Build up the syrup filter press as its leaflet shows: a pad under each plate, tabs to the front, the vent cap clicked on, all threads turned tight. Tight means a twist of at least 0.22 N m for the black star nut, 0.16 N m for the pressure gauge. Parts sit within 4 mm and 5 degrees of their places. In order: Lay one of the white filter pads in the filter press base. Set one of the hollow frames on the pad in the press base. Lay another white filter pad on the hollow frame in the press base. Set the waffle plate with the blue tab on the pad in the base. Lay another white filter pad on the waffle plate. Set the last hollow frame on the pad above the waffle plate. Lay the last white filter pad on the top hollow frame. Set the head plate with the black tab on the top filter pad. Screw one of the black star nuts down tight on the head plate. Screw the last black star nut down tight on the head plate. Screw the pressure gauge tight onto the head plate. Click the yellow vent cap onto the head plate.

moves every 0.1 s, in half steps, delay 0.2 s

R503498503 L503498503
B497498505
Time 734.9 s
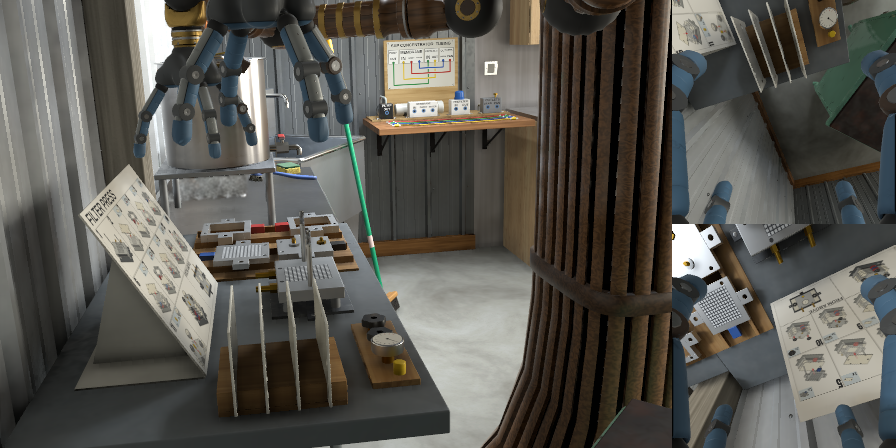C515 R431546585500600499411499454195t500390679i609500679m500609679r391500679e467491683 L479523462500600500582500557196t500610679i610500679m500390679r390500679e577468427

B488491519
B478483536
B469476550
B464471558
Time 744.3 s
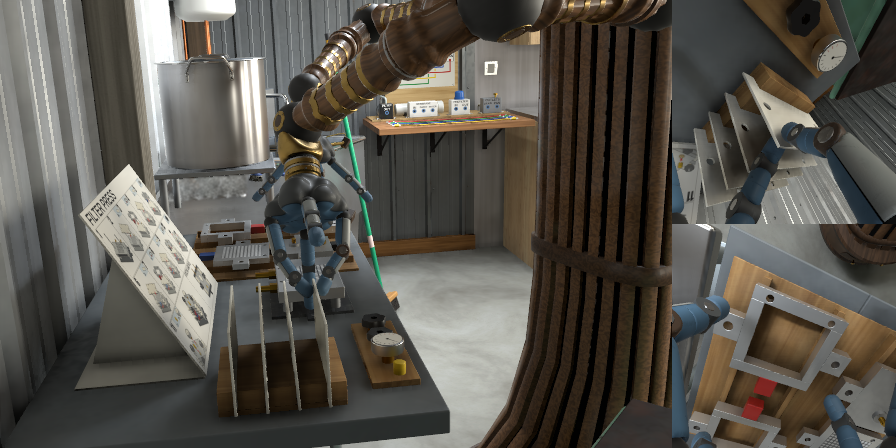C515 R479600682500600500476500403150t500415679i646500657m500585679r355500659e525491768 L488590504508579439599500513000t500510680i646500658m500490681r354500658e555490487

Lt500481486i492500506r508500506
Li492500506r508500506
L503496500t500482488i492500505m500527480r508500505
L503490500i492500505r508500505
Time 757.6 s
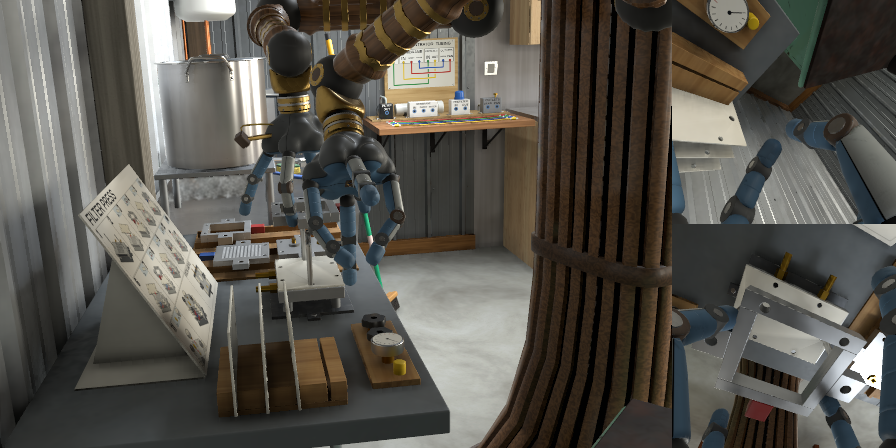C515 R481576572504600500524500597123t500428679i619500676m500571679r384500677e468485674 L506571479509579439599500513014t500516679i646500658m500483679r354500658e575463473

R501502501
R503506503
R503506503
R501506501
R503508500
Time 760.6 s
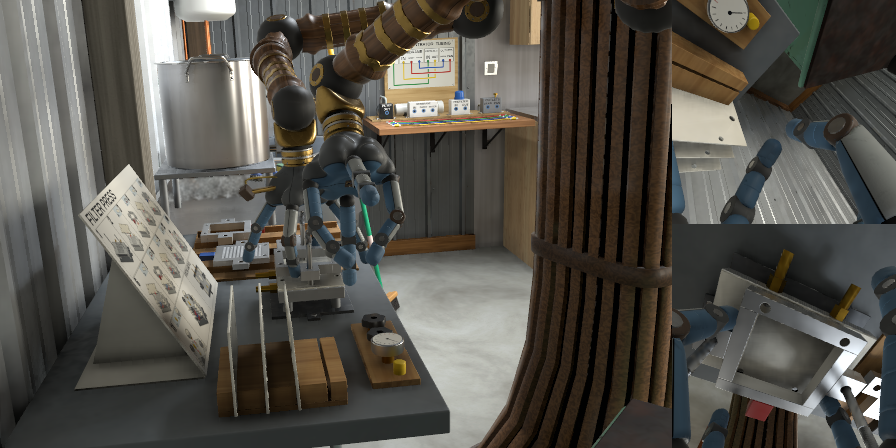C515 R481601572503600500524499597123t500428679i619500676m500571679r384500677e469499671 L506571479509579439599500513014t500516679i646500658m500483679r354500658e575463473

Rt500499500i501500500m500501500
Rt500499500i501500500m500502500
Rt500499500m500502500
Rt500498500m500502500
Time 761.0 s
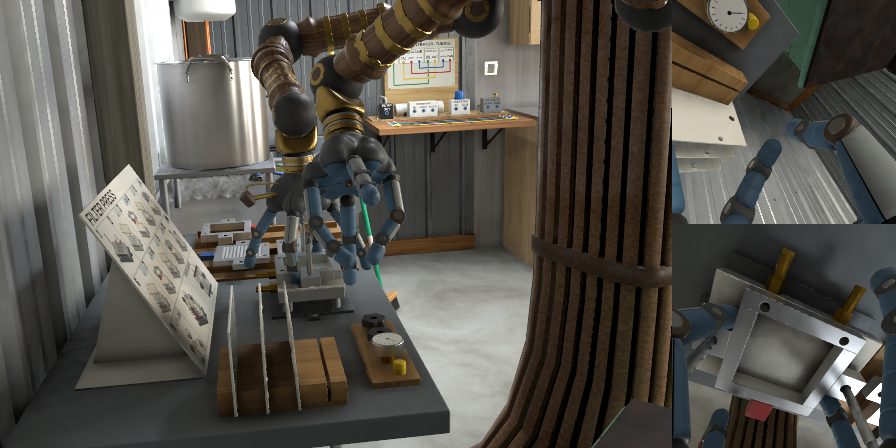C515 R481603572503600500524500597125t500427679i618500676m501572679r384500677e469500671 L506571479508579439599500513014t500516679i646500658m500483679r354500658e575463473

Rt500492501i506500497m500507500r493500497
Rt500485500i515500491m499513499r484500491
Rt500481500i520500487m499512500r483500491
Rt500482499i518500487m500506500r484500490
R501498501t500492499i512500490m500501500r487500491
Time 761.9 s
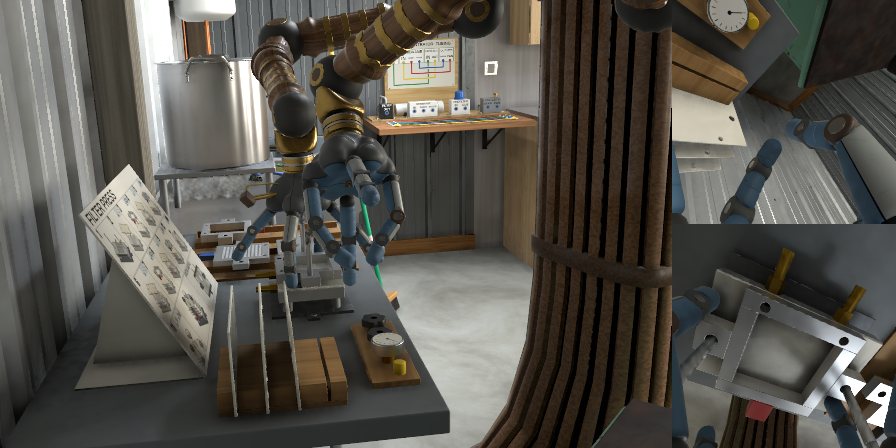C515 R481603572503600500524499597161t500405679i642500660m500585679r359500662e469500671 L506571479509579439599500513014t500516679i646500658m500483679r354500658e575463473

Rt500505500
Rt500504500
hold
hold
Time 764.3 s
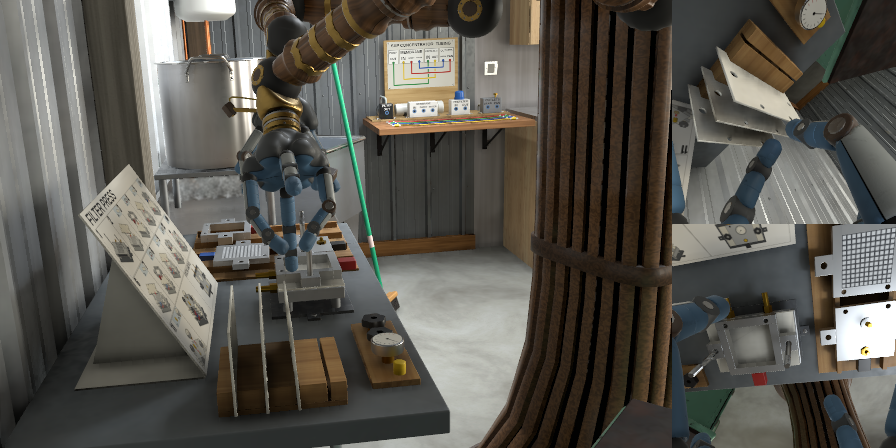C515 R469569592491599494576511565150t500415679i646500658m500585679r354500658e472478697 L480573501509579439599499514014t500516679i646500658m500483679r354500658e554470490

R471516547492558503500e515520548 L506526497
R469520546493556502500
R472522543493556502500
R472522537493556502500
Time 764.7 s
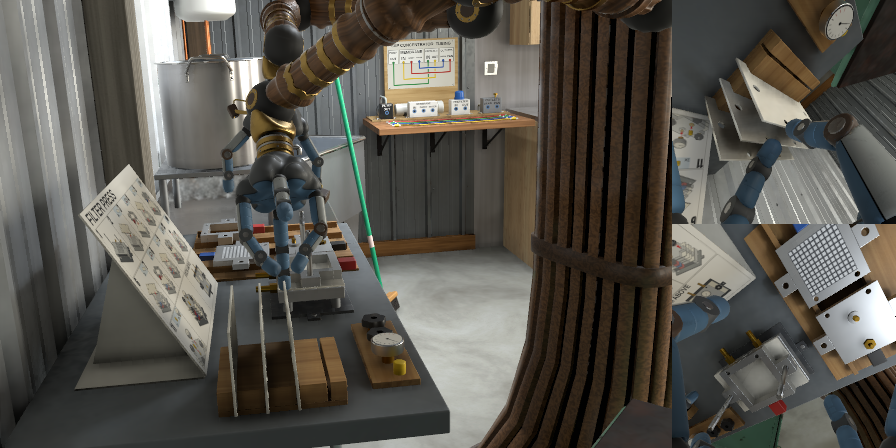C515 R462573604485599493596517524150t500415679i646500658m500585679r354500658e475481710 L478581503509579439599500513014t500516679i646500658m500483679r354500658e549478494

R474524533493556499500
R476524530494558497500e504528513 L501500499e497504503
R479522524496558496500e503526506 Le496504504
R480518523496556496500e503530503
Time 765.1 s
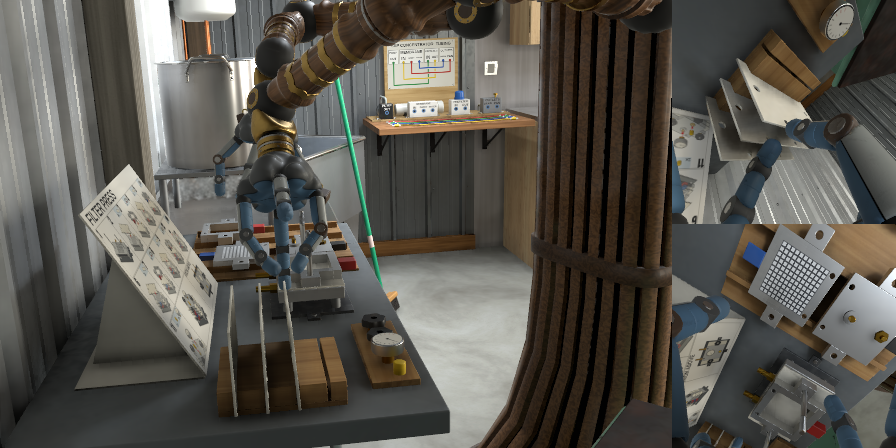C515 R455578613483598494597516479150t500415679i646500658m500585679r354500658e478488718 L478581503508579439599500513014t500516679i646500658m500483679r354500658e549478494

R482518521497556494500e501528501
R482516519497556492500e500526497
R485514516497556492500e498526493
R485512516497556492500
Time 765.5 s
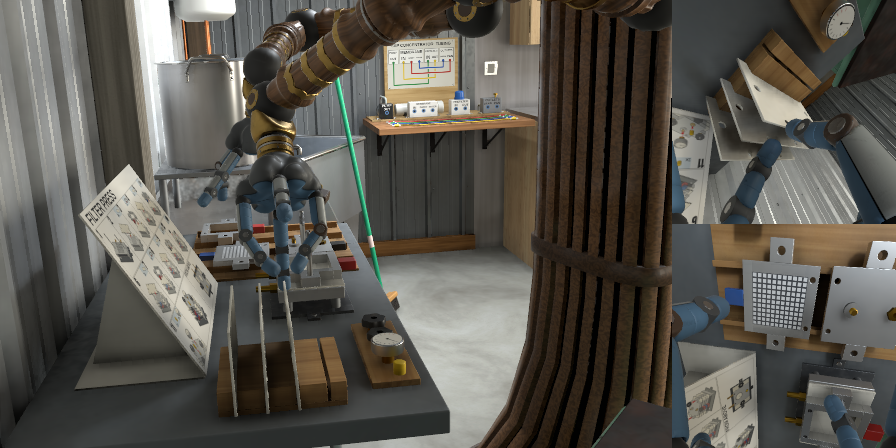C515 R450583618486599498578510439150t500415679i646500658m500585679r354500658e480493720 L478581503508579439599500513014t500516679i646500658m500483679r354500658e549478494

R486512514498556490500 L504498499
R487512513498556490500
R489514511498556490500e498522490
R489516511497556489500
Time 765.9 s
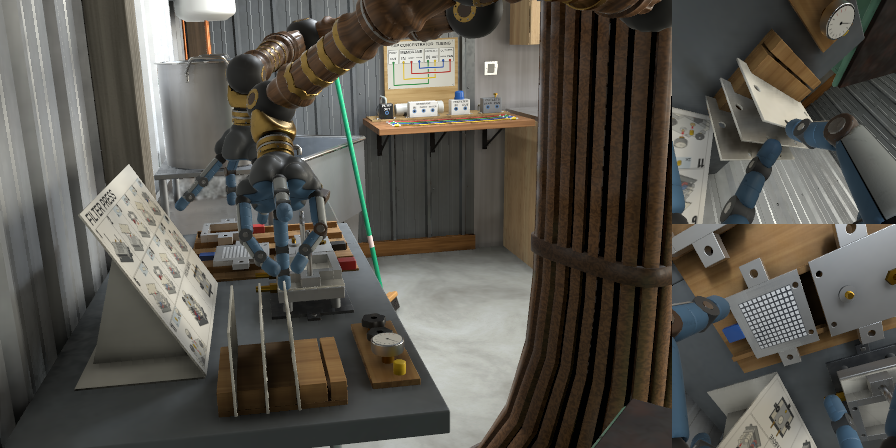C515 R446586622493600501545504411150t500415679i646500658m500585679r354500658e480499720 L478581503508579439599500513014t500516679i646500658m500483679r354500658e549478494

R487516513497556489500
R487520513500554489500
R489526511500552489500
R493532507498546490500e503532491
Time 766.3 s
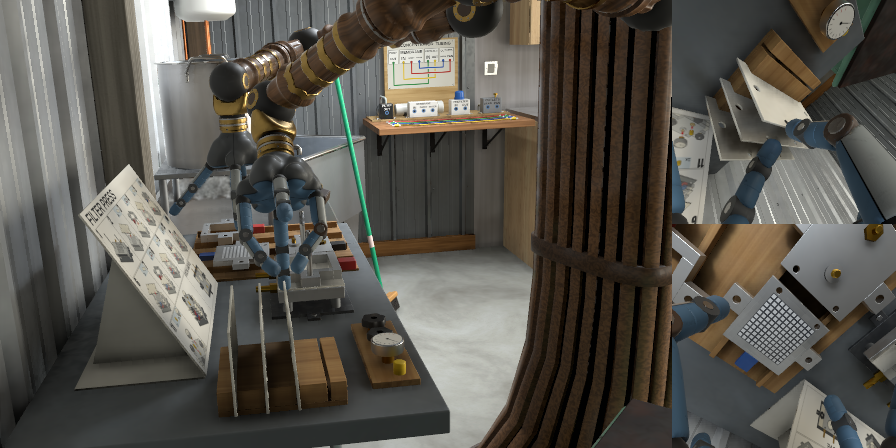C515 R443591624503600500502500400150t500415679i646500658m500585679r354500658e481505720 L478581503508579439599500513014t500516679i646500658m500483679r354500658e549478494

R496536504500530494500e501526490
R500536503500514497500e501524490
R501524501
R503506500
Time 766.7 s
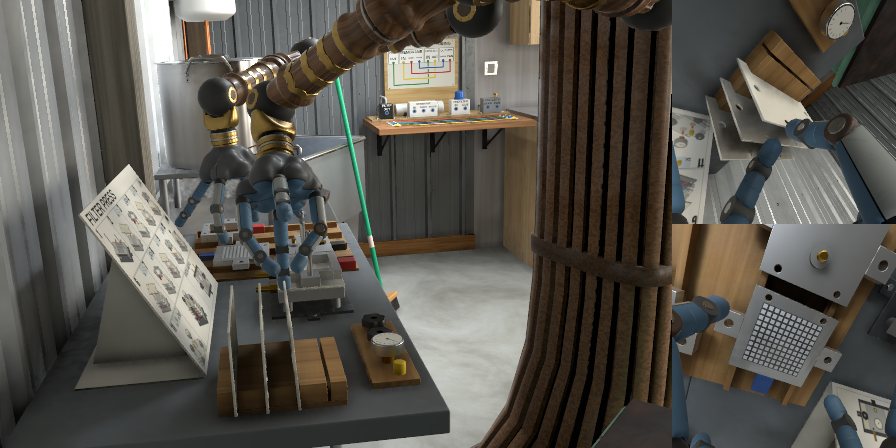C515 R441598626510600498473500404150t500415679i646500658m500585679r354500658e482512720 L478581503508579439599500513014t500516679i646500658m500483679r354500658e549478494

hold
hold
hold
hold
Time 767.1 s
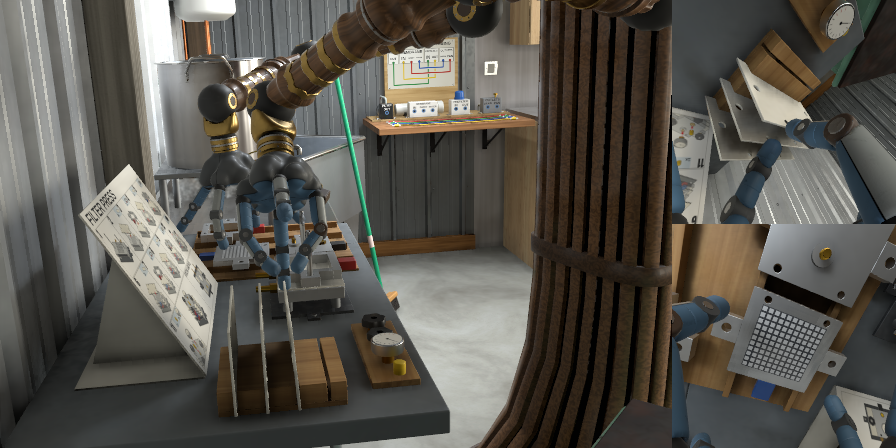C515 R441601626510600498472500404150t500415679i646500658m500585679r354500658e483513720 L478581503508579439599500513014t500516679i646500658m500483679r354500658e549478494

R503498497
hold
hold
R504496499
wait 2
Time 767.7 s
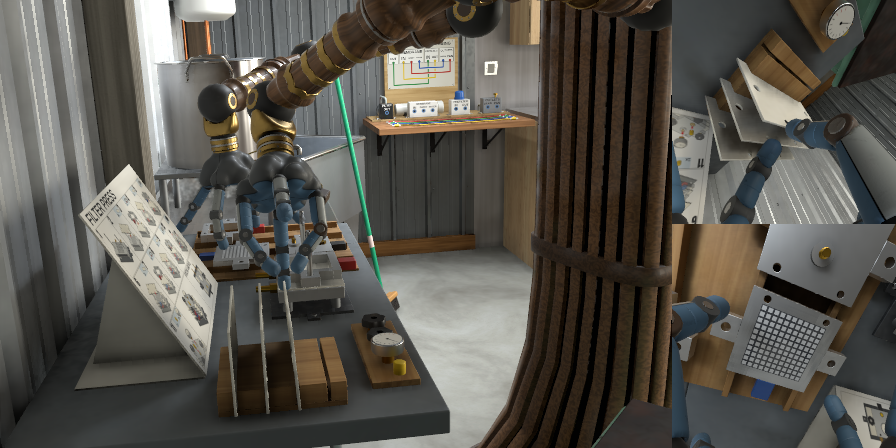C515 R441601626510600497472500404150t500415679i646500658m500585679r354500658e483513719 L478581503508579439599500513014t500516679i646500658m500483679r354500658e549478494

L499518499
L497536497
L499542499
L501536499e490528510
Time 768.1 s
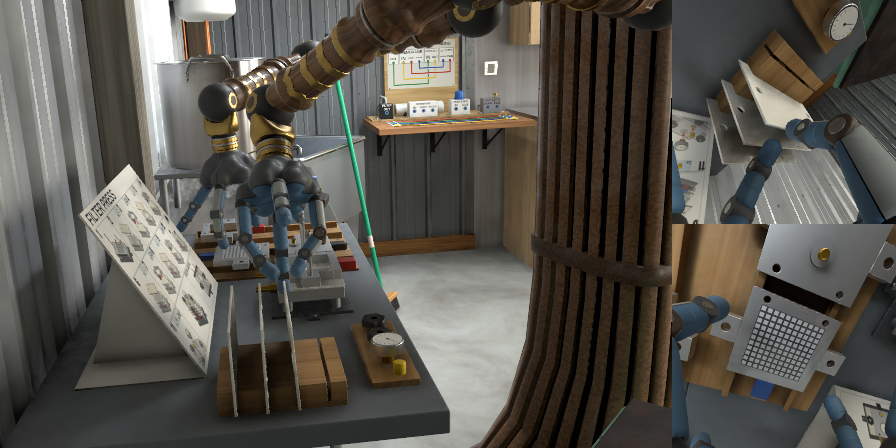C515 R442600626510600497472500404150t500415679i646500658m500585679r354500658e483513719 L477584503508579439599500513014t500516679i646500658m500483679r354500658e549479494

L503520500e494514509
L504508499
hold
Lt500496500m503502501
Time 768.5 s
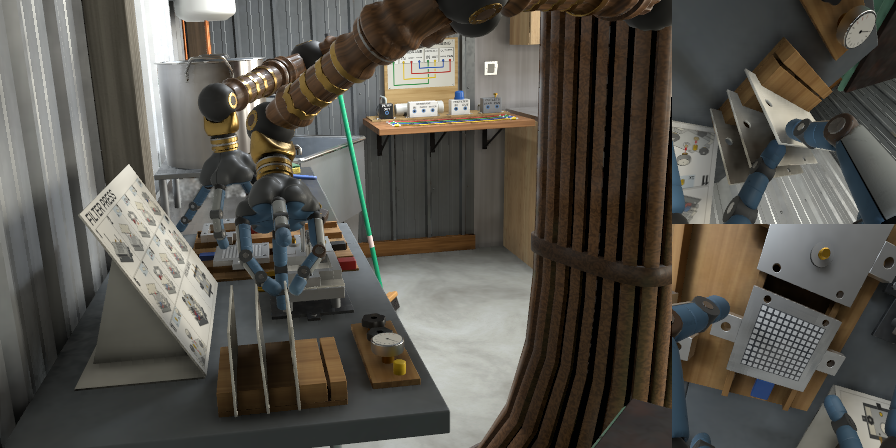C515 R442601626510600497472500404150t500415679i646500658m500585679r354500658e483513719 L477590503508579439599500513010t500516679i646500658m497487677r354500658e548483495

hold
Lt500496500m502502501
Lt500495500m501503501
Lm501503501
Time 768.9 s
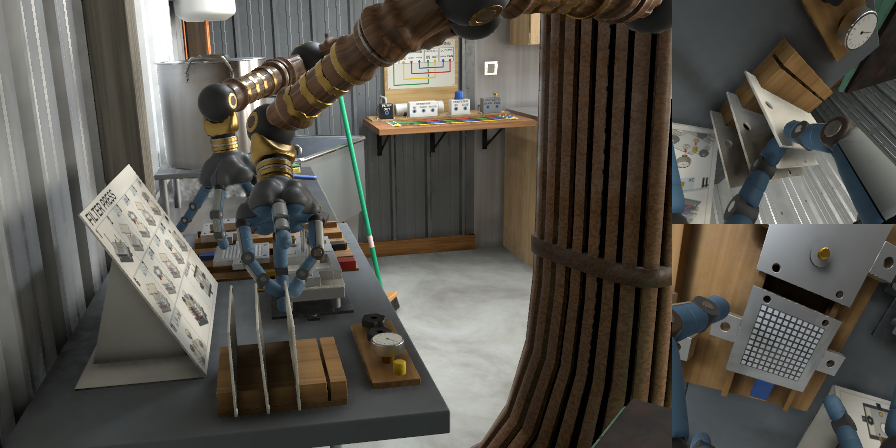C515 R441600626510600497472500404150t500415679i646500658m500585679r354500658e483514719 L477591503508579439599500513004t500513679i646500658m499489678r354500658e548484495

Lt500495500m501504500
Lt500496497m501507495
Lt500489493i496500503m500518488r503500503
Lt500483487i493500506m500527479r507500506
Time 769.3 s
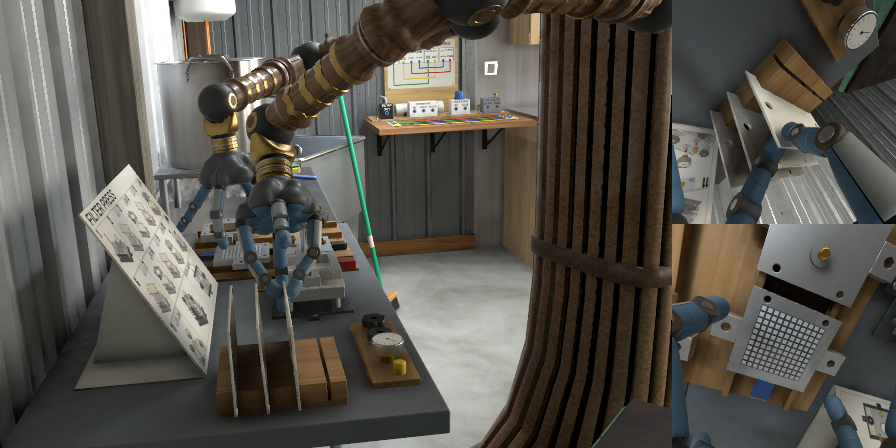C515 R441600626510600497472500404150t500415679i646500658m500585679r354500658e483514720 L477591503508579439599500513000t500510680i646500658m500490680r354500658e548484495

Lt500482487i492500506m500528480r509500508
Lt500482488i492500506r508500507
L503494500i492500506r508500506
L503482500i492500505r507500505
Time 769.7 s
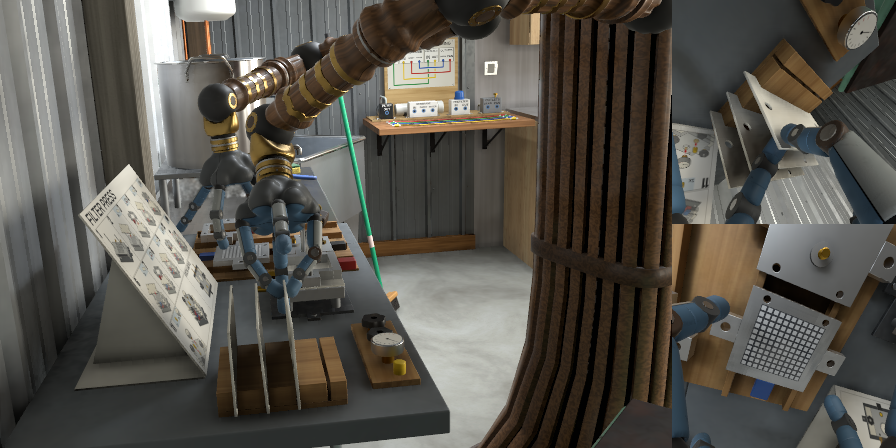C515 R441600626510600497472500404150t500415679i646500658m500585679r354500658e483514720 L477591503508579439599500513000t500509678i638500664m500492678r361500664e548484495

L504462499i492500505r506500504
L504452499i492500505r506500504
L503452500i492500505r505500503e504472499
L503464500i491500505r504500502e500478503
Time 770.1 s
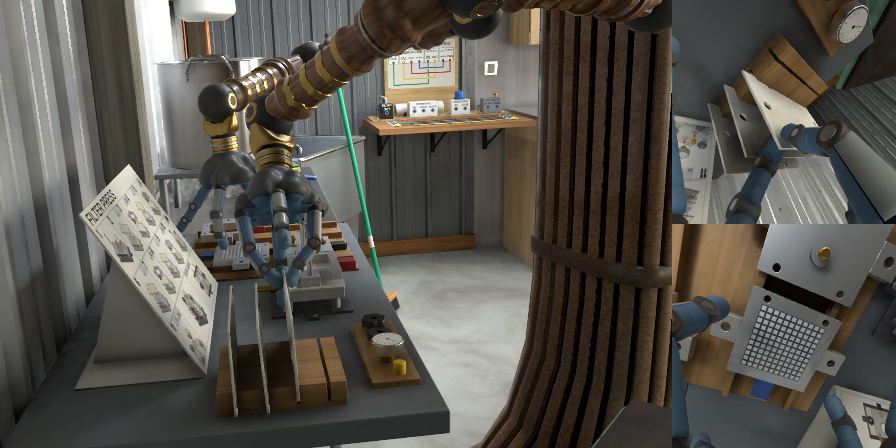C515 R441600626510600497472500404150t500415679i646500658m500585679r354500658e483514720 L477585503508579439599500513000t500509678i629500670m500492678r369500670e548481494

L503484500
L503498500500500500500i495500503r504500502
L501498499i495500502r505500503
hold
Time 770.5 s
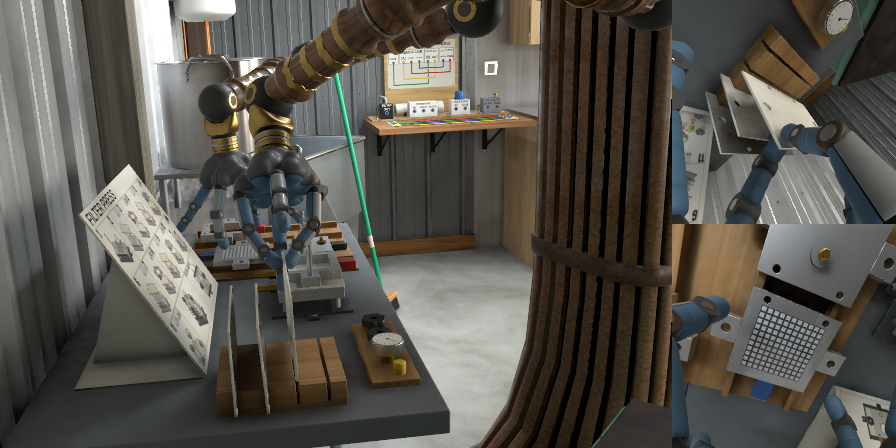C515 R442600626510600497472500404150t500415679i646500658m500585679r354500658e483513719 L477579503508579439599500513000t500509678i620500675m500492678r375500673e549476494

hold
hold
L506498497
hold
L504498499
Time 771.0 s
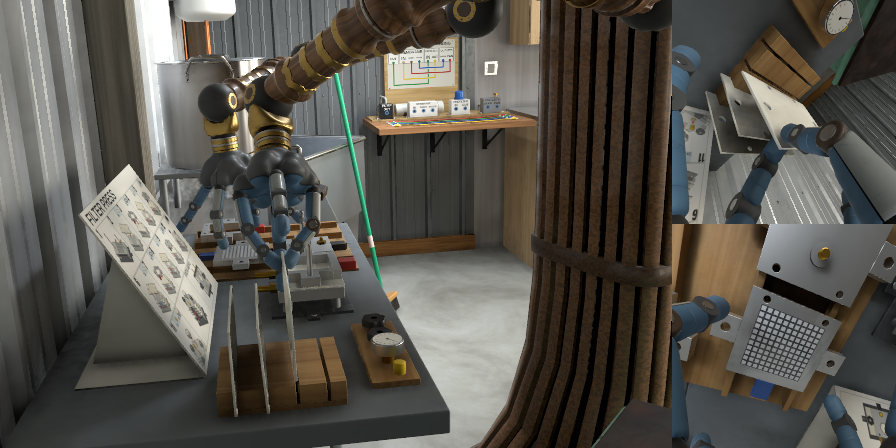C515 R442600626510600497472500404150t500415679i646500658m500585679r354500658e483513719 L477579503508579439599500513000t500509678i615500677m500492678r379500675e549476494

hold
hold
L507476504506494500500
L511452511514486500500
L520438520524476501500
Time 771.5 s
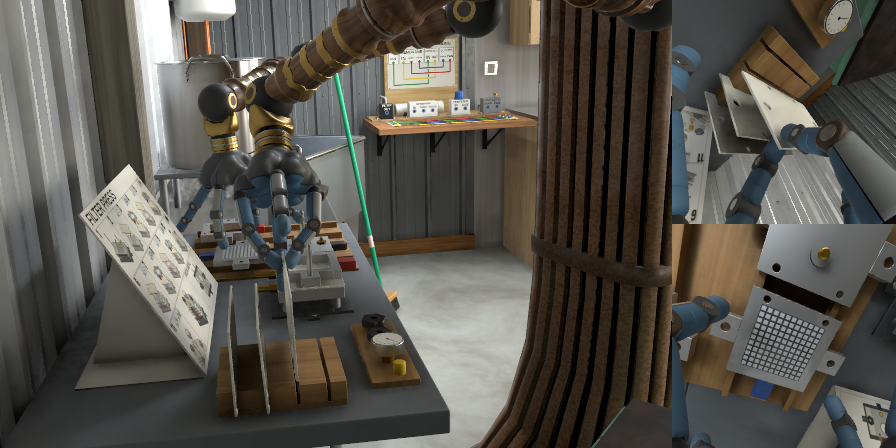C515 R441600626510600497472500404150t500415679i646500658m500585679r354500658e483513719 L477579502508579439599500513000t500509678i615500677m500492678r379500676e550476493

L526436528533466501500e525486474
L527440529540462500500e527490473
L529446531541460498500
L529452531541458498500
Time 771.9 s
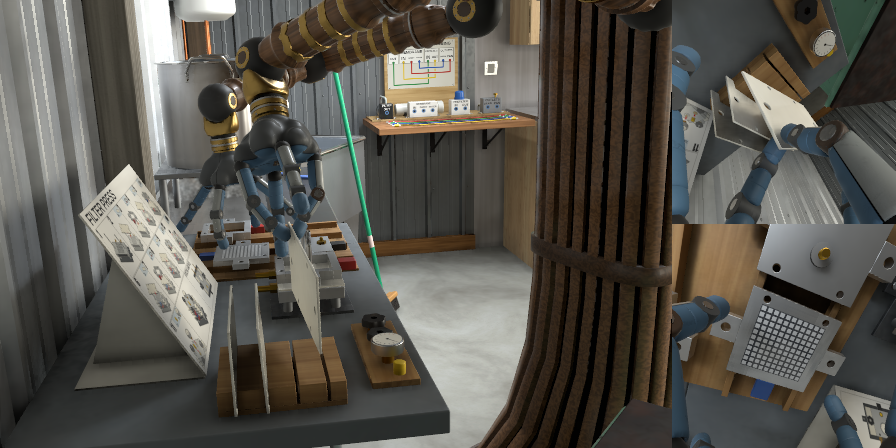C515 R442600626510600497472500404150t500415679i646500658m500585679r354500658e483513720 L481567508517588456595497530000t500509678i615500677m500492678r379500676e555472488

L527458529541458498500
L526464531541458498500
L527470532542458499500e539530463
L526476531542458499500
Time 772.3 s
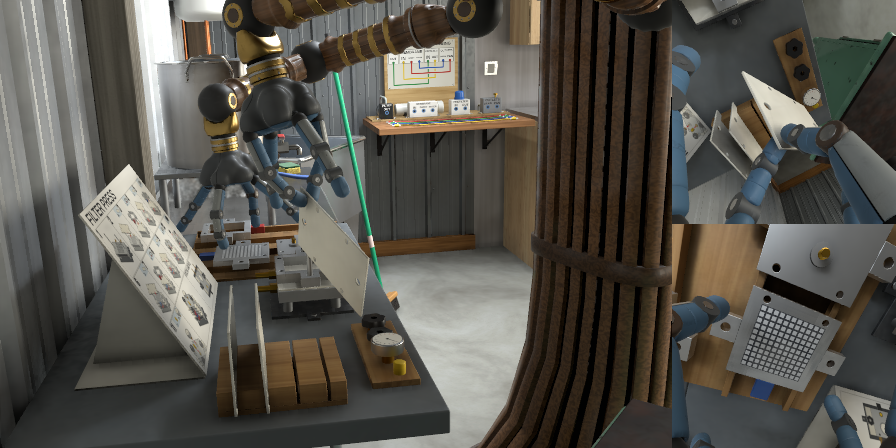C515 R441600626510600497472500404150t500415679i646500658m500585679r354500658e483513720 L486557516525596491582484555000t500509678i615500677m500492678r379500676e563473480

L527480529541458498500
L526486531541458498500
L523492531541458498500e559562463
L522498529542458499500e562568465
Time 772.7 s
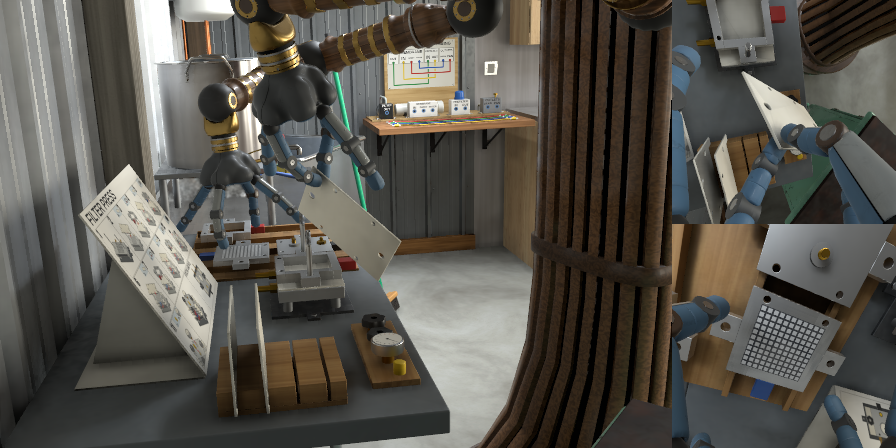C515 R442600626510600497472500404150t500415679i646500658m500585679r354500658e483513720 L491551524522593528562464570000t500509678i615500677m500492678r379500676e575480470

L519502529541456501500e572578467
L519508529541456501500e575584472
L519512529541458501500e576590479
L516516530541458501500e583596486
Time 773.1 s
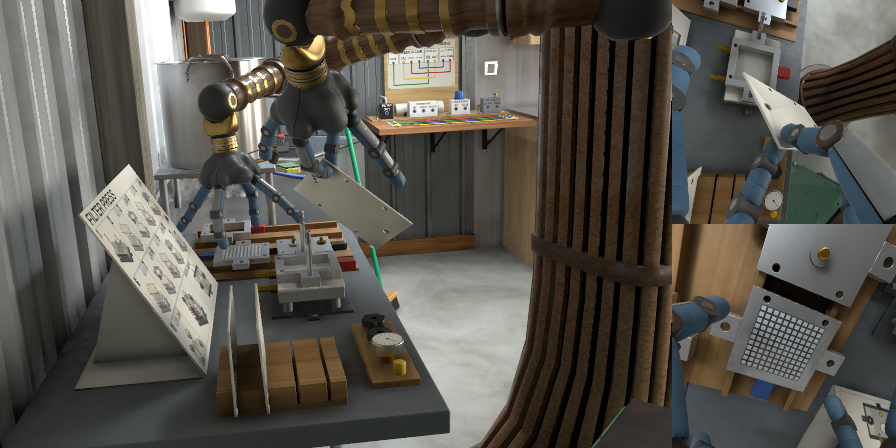C515 R441600626510600497472500404150t500415679i646500658m500585679r354500658e483513720 L495550532508580559538443572000t500509678i615500677m500492678r379500676e590493462

L513520530540456502500e586602495
L512524528538456504500e592606503
L513526530538456504500e594608513
L510528530538454504500e594610524
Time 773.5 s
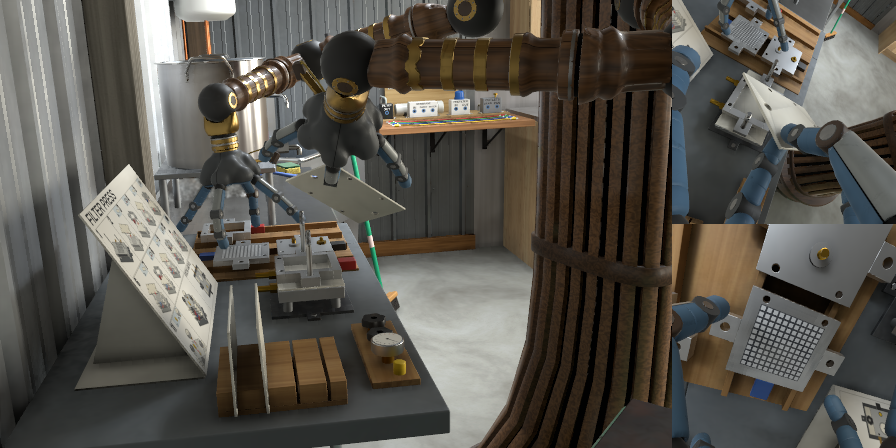C515 R442600626510600497472500404150t500415679i646500658m500585679r354500658e483513719 L497552539484559579517423561000t500509678i615500677m500492678r379500676e609512458

L509530528538454507500e592610537
L507532530537454508500
L507536530535454507500
L506542531535456507500
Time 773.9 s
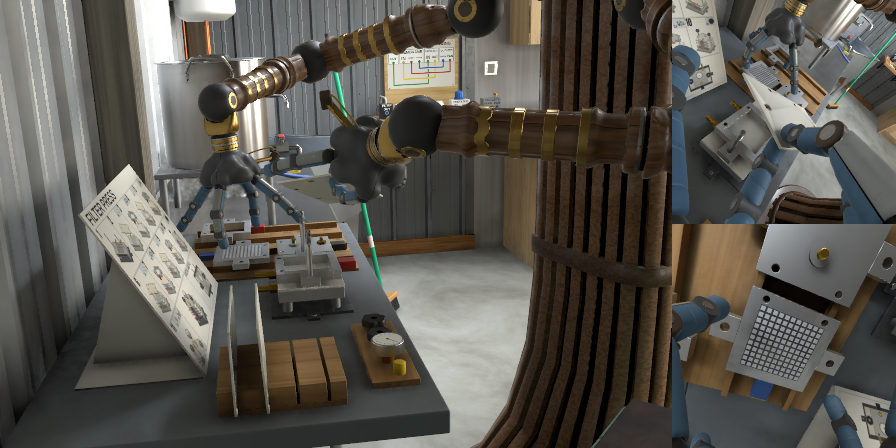C515 R442600626510600497472500404150t500415679i646500658m500585679r354500658e483514719 L497557545455535582502408540000t500509678i615500677m500492678r379500676e631535462

L505546530534456505500
L505556527531458505500
L503564523526464505500
L502556516516480504500
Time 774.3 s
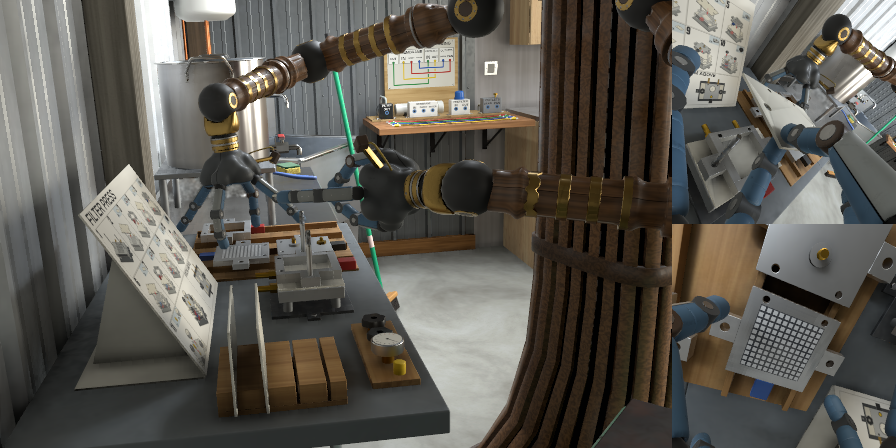C515 R442600626510600497472500404150t500415679i646500658m500585679r354500658e483514719 L497566551427511568497401513000t500509678i615500677m500492678r379500676e650558477

L502544507504494501500
L501526501
Lm499527481
hold
